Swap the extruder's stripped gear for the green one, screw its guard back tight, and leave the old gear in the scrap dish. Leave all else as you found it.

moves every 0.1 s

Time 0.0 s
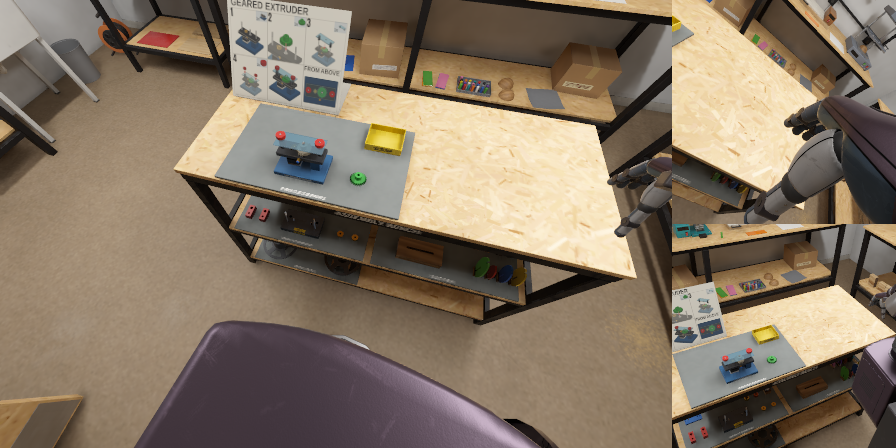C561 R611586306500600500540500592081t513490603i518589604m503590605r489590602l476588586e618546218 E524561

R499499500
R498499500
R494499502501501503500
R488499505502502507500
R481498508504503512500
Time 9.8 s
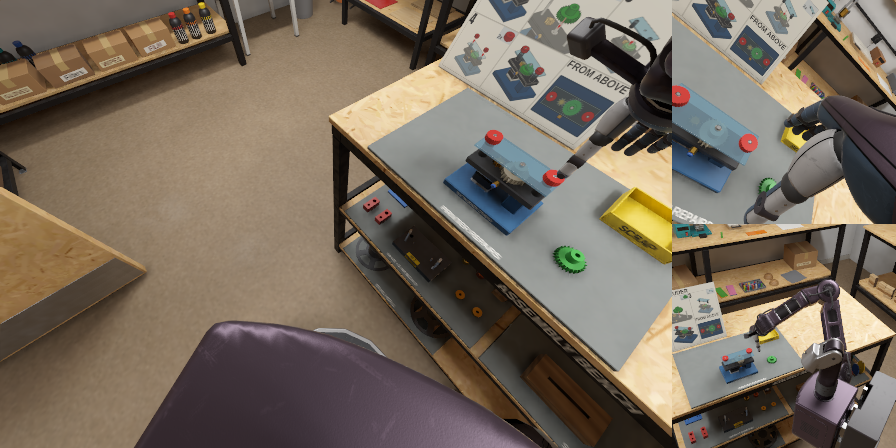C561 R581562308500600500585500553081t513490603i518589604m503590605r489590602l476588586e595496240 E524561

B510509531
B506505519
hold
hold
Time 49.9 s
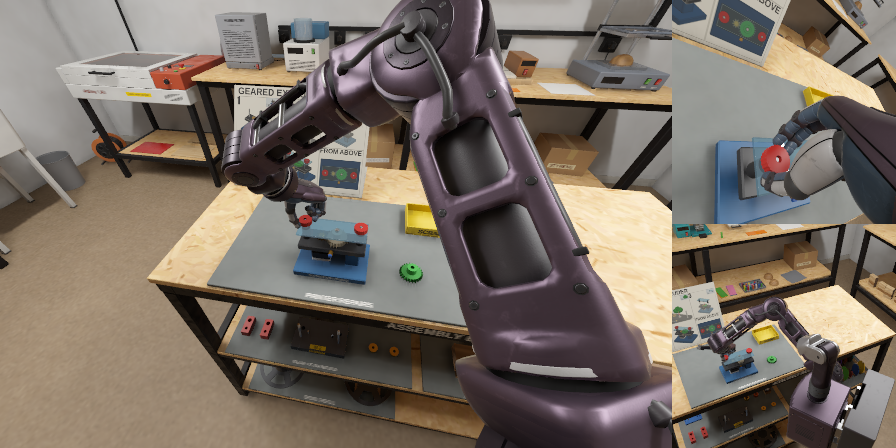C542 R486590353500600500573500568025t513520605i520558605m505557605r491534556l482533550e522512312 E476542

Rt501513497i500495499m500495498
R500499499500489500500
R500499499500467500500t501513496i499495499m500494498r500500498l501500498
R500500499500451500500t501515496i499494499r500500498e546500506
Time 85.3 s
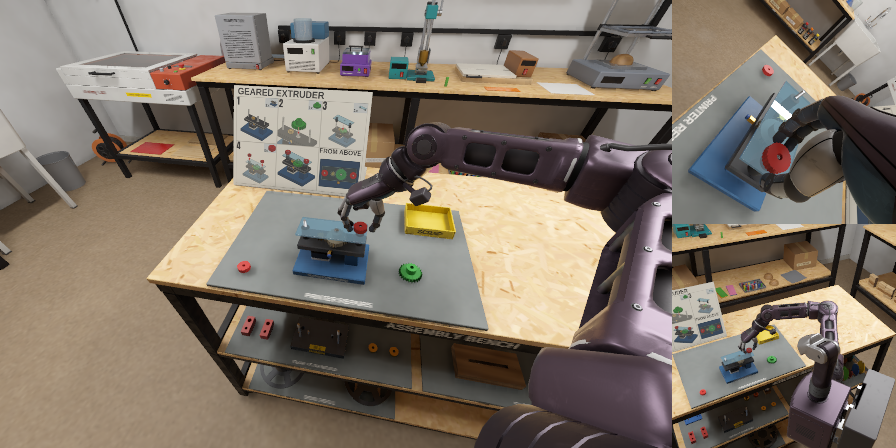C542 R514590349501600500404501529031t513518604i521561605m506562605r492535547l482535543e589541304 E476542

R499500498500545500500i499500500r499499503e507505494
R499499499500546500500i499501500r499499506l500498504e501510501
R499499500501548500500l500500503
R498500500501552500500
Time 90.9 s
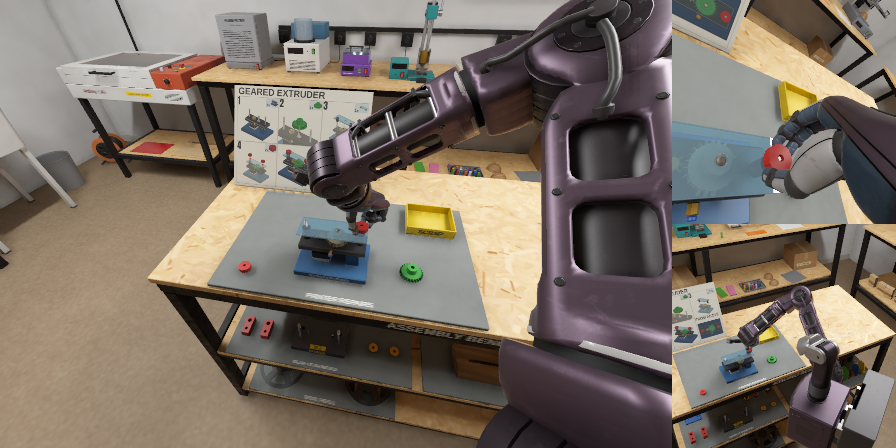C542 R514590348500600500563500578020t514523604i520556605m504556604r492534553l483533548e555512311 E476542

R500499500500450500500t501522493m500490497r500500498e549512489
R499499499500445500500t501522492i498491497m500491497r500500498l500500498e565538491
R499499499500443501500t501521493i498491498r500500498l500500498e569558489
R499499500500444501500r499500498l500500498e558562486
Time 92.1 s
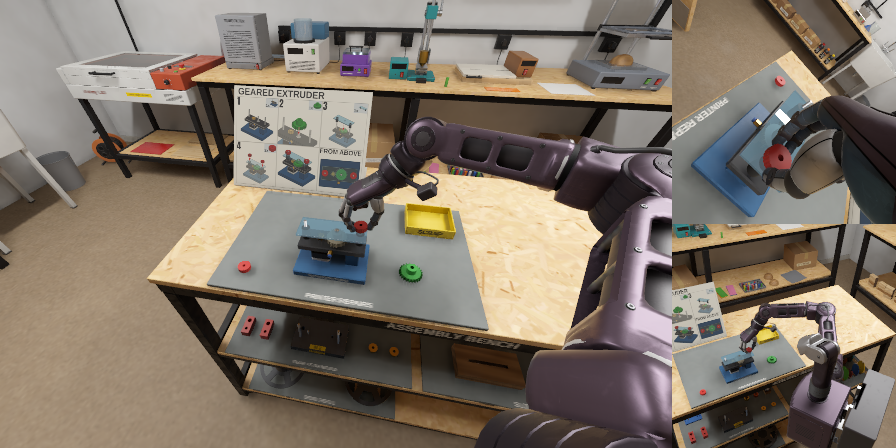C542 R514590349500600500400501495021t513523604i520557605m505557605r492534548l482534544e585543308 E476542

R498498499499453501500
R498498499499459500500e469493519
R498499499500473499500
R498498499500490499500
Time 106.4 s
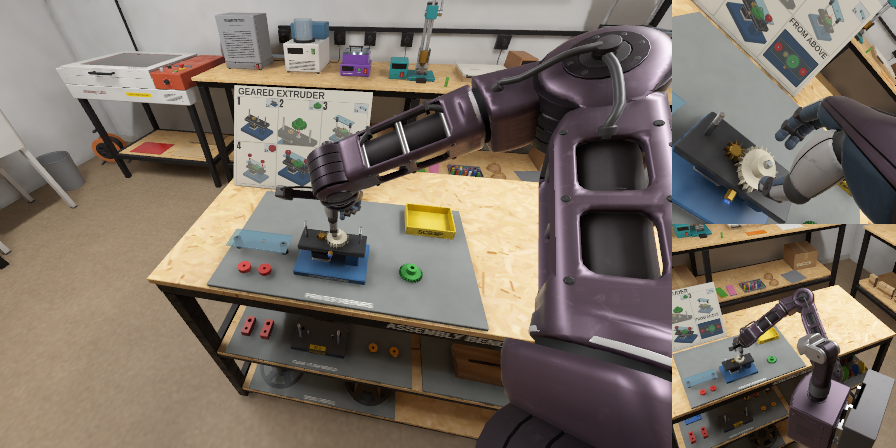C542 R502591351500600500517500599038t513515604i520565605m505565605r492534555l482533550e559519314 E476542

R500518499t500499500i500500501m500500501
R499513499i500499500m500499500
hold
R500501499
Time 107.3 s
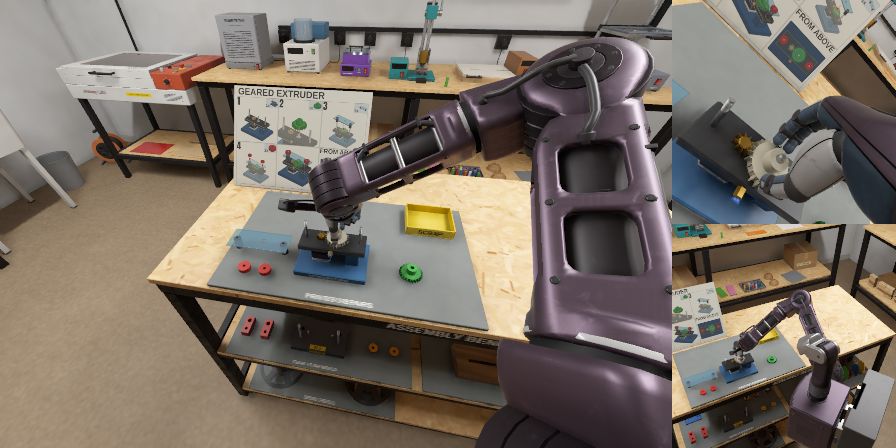C542 R502596351500600500517500599029t513518604i520559605m505560605r492534555l482533550e557521315 E476542

Rt500504500i500495500m500495500
Ri500495500m500495500
R499500499t500504500i500495500m500495500
Rt500504500i500495500m500495500
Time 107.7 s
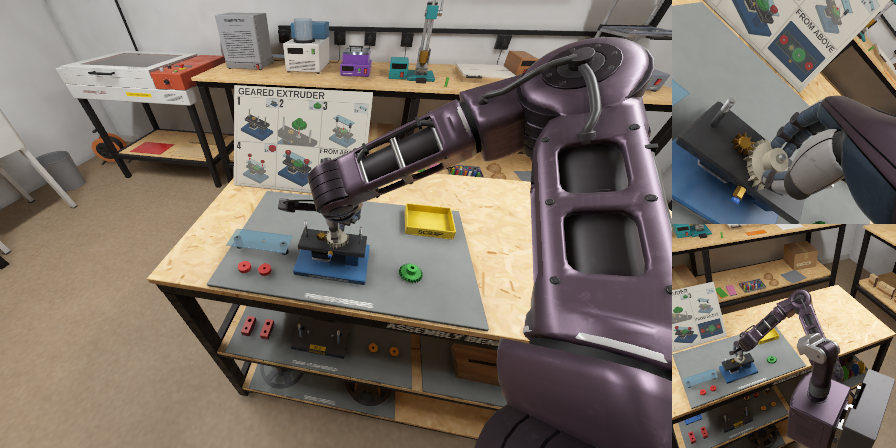C542 R502596351500600500517500599020t513522604i520554605m505554605r492534555l482533550e557521315 E476542

Rt500504500i500495500m500495500
Rt500502499i500499499m500499499
Rt500507498i499497499m500497498r500500499l500500499
Rt501513496i499494498m500494497r500500497l500500498
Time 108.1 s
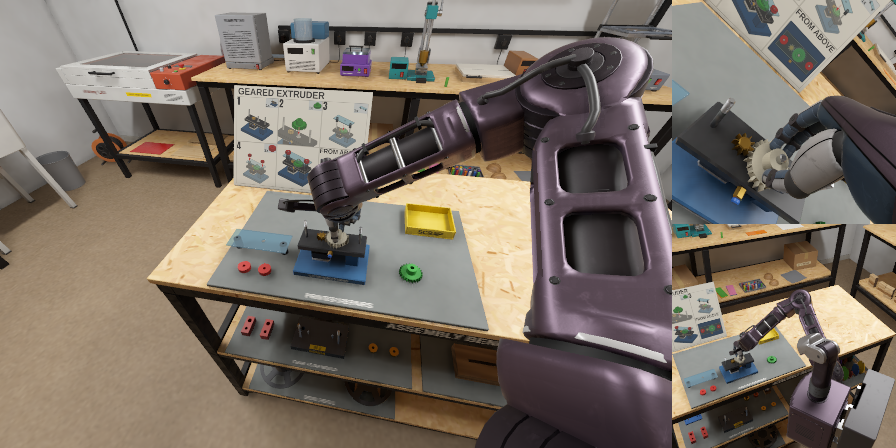C542 R502596351500600500517500599017t513523604i520552605m505552605r492534555l482533550e557521315 E476542

Rt501515496i499493498m500493497l501500498
Ri499492497m500492497l501500498
Rr500500498l501501498
Rr500500498
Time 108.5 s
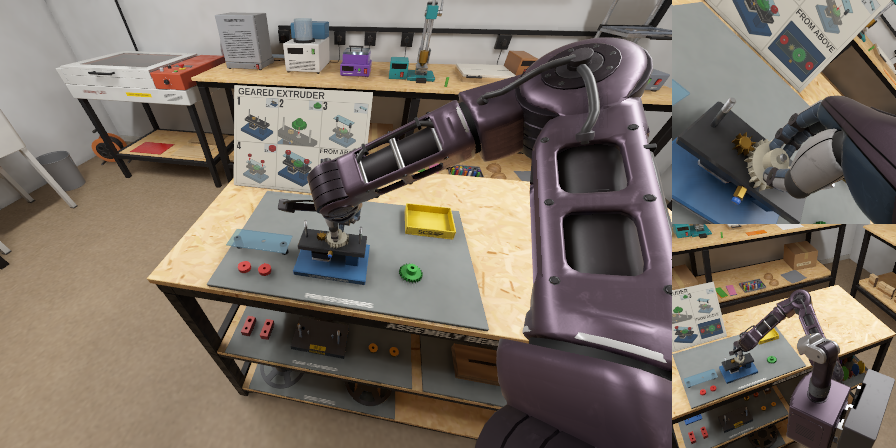C542 R502596351500600500517500599015t513524604i521551605m505552605r492534552l482533547e557521315 E476542

Ri498493498r500500498l500500498
R500495499
R500489499r500500498l500500498
R499482498
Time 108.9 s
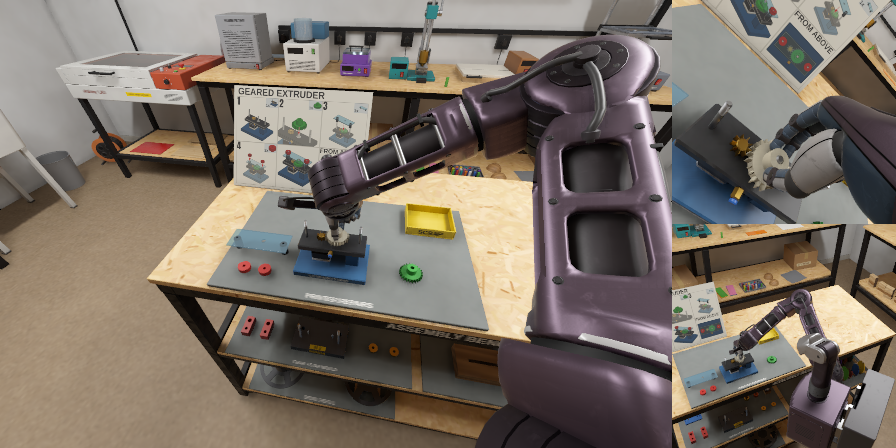C542 R502594351500600500517500599015t513524604i520551605m506552605r492534550l482534545e558520315 E476542

R499477498
R500472499r500501498l500501498
R501469500e506486489
R511473505500501500500e512490489
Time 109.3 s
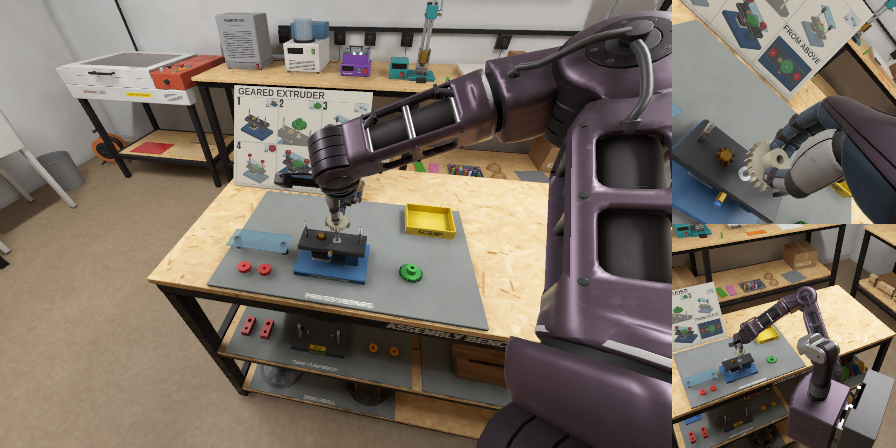C542 R502583351500600500517500599015t513524604i520551605m506552605r492534548l482535543e560515311 E476542

R527484514500503500500e524501490
R541494522500503500500t502514496r500501500e532511491
R546499525500503500500e533516491
R548501526500504500500
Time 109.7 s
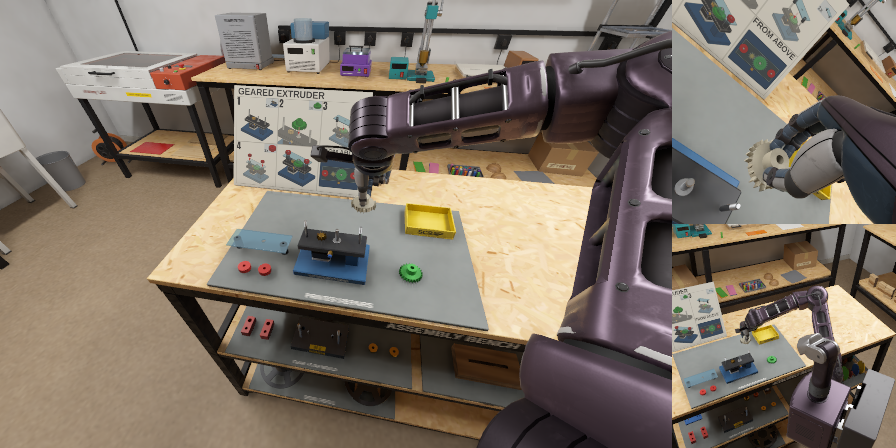C542 R518579360499600500521500598015t513524604i520551605m506552605r492535547l482535543e573519307 E476542

R547502525501504499500e530525493
R547502525501503499500e527526493
R548502526500503499500e523527494
R548501526500504499500
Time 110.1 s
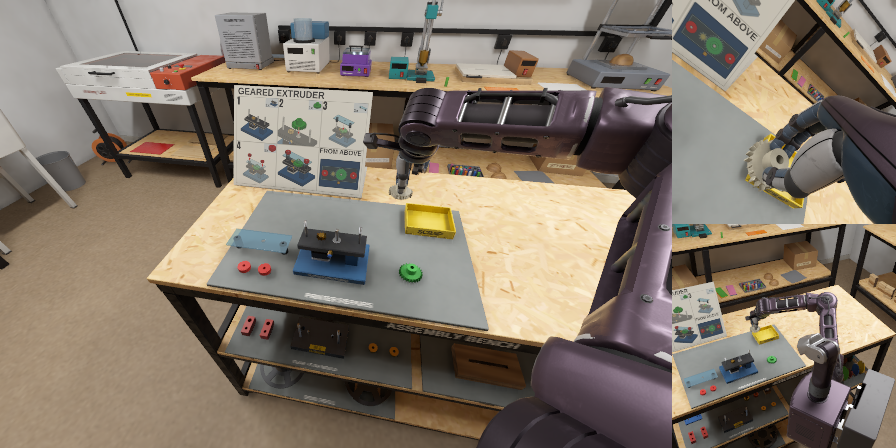C542 R539580371500600500526500597015t513524604i520551605m506552605r492535547l482535543e584529304 E476542

R548502526501504500500
R543510523501503500500e511522498
R537523519501503499500e508525501
R526534514e505524502
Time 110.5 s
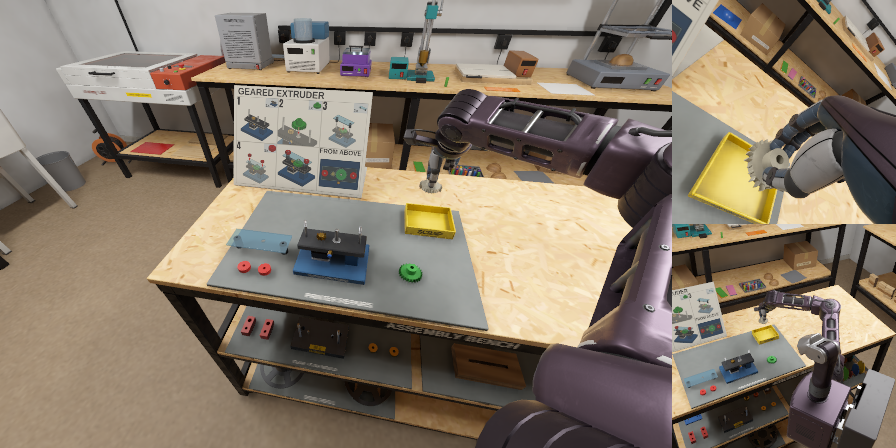C542 R558585382500600500531500595015t513524604i520551605m506552605r492535547l482535543e589539303 E476542

R511539507501501500500e504523501
R501536501e501518503
R499530499
R499520499
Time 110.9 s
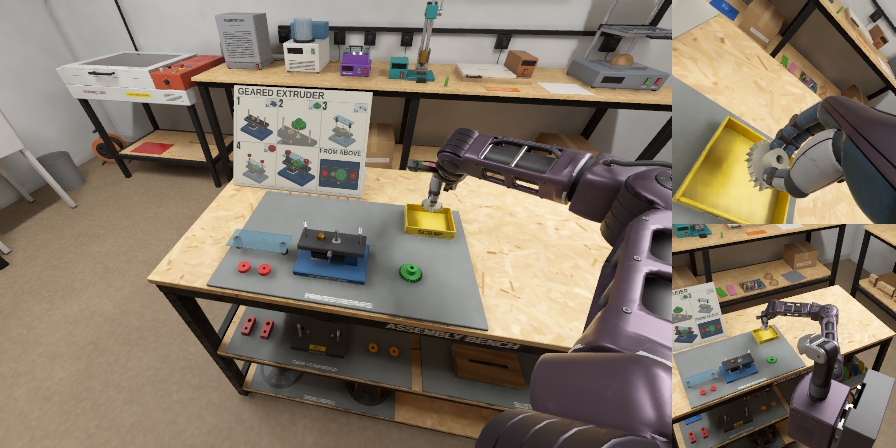C542 R562601384500600500532500595015t513524604i520551605m506552605r492535547l482535543e590546304 E476542

R499509499
hold
hold
hold
hold
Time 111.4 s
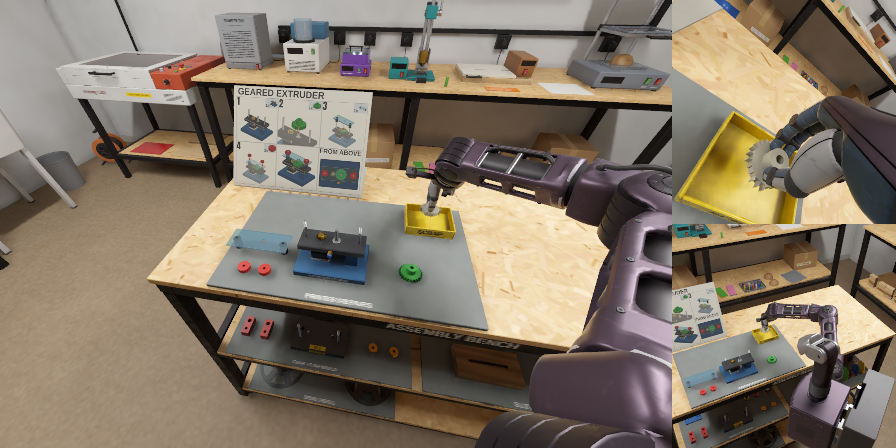C542 R562603384500600500532500595015t513524604i520551605m506552605r492535547l482535543e590547304 E476542

R499507499
R499516499t500514496r499501499
R499520499
R499519499
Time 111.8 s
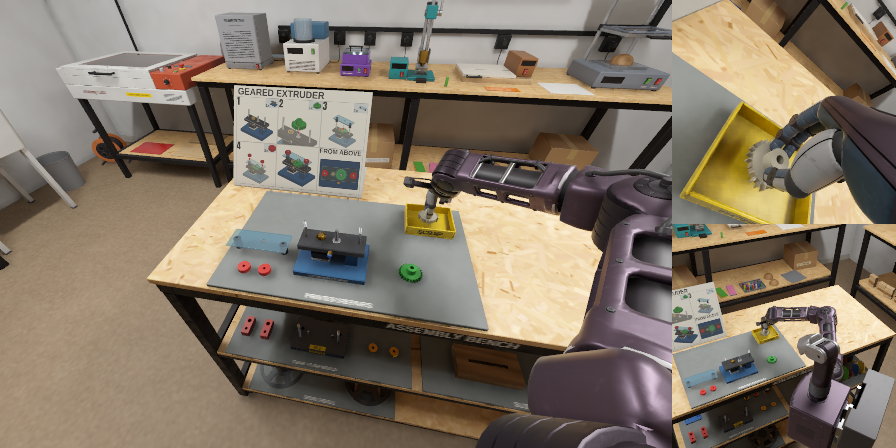C542 R562610384500600500532500595015t513524604i520551605m506552605r491536547l482535543e589549305 E476542

R499515499
R500510499t501511497i499495498m499494498
Rt500504499i500498499m500498499e501507500
Rt500499500i500501500m500501500
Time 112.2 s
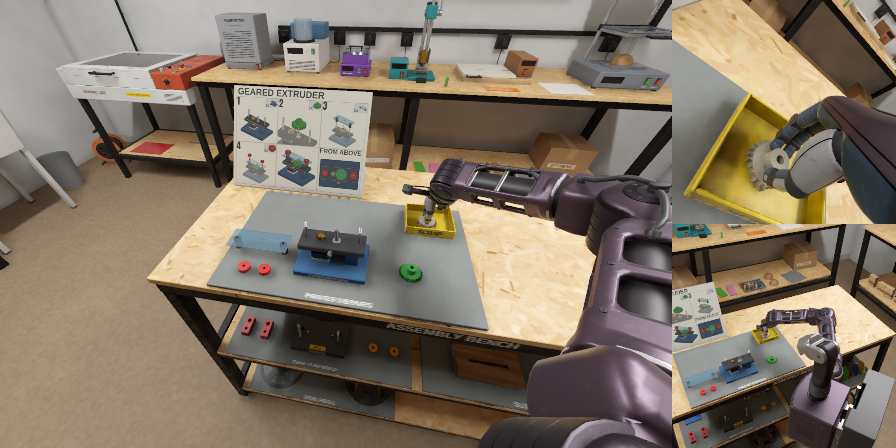C542 R562614384500600500532500595016t513523604i520552605m505552605r491536547l482535543e589551305 E476542

Rt500497500i500503500m501503500
Rt500495500i500505500m500505500
Rt500488500i500515500m500515500r500499504l500500502
Rt500491500i500512500m500512500r500499503l500499503
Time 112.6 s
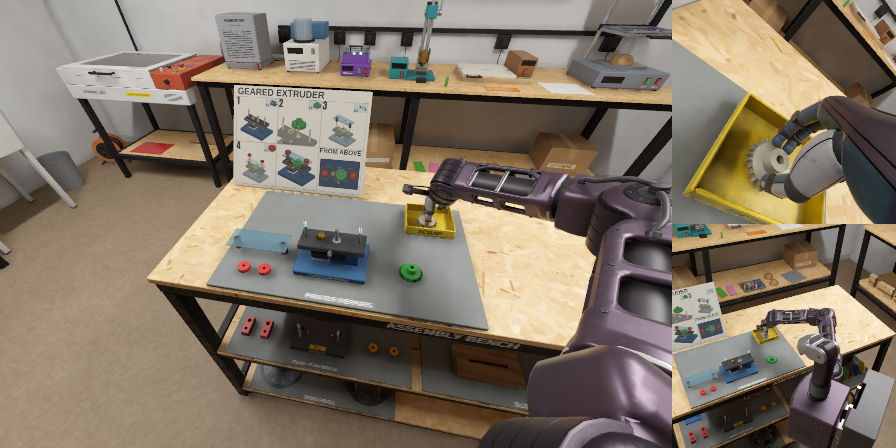C542 R562614384500600500532500595034t512515604i520561605m506562605r491535548l482535544e589551305 E476542

Rt500495500m500508500r500498506l501498505
Rm500501500r500500503l500499503
R499498499t500499500i500502500m500502500r500500503l500500503
R499489499500499500500r500500502l500500502
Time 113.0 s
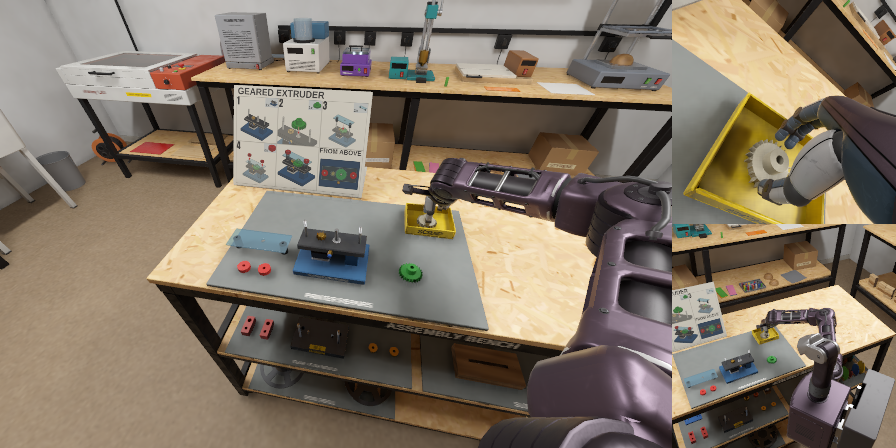C542 R562613384500600500532500595042t512512604i520567605m506567605r491535553l481533548e589551305 E476542

R498479497
R495473490500499500500t500499500
R491473480500497500500r500500501l501500501
R484483466500496500500
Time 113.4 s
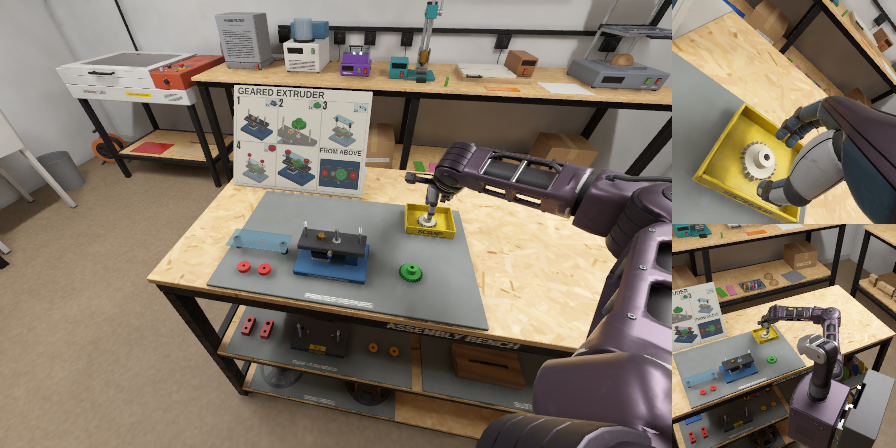C542 R559602378500600501528499596044t512511604i520567605m506568605r491534554l482533549e592549302 E476542

R478494453500496500500r500500501
R475499447499496500500
R474500447499495500500
R476500451499495500500
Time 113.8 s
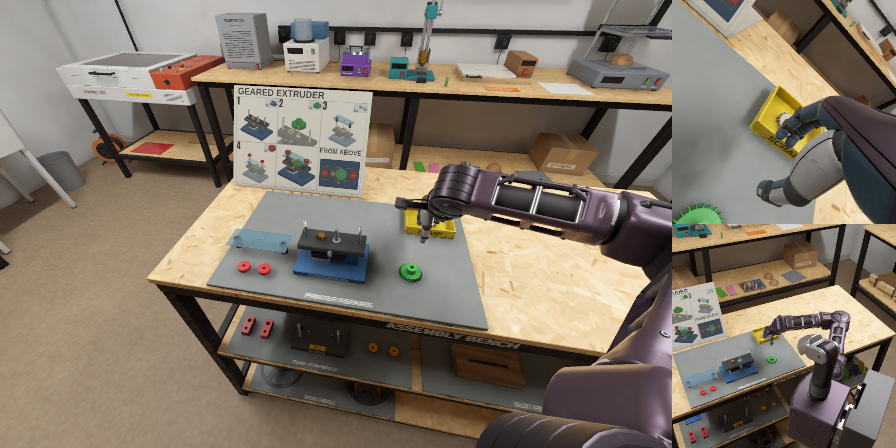C542 R549602356500600501522499598044t512511604i520567605m506568605r491534555l482533550e599552294 E476542

R479501456499496500500
R483503465499497500500
R487505475499498500500
R493504487
